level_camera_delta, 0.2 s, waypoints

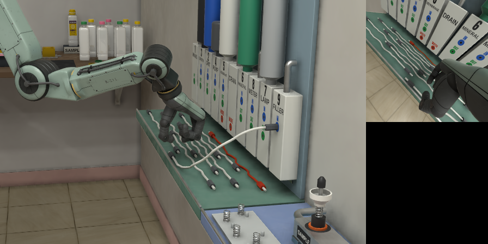R -6 493 1584, -18 98 6, 86 13 50, 13, tips 22 34 129, 23 79 131, 8 53 90, -13 48 80. Camera 552, 0 26 96, 100 -2 0

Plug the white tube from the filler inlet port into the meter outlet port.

R488512515520516501499t500500500i500500500m500500500r500500499
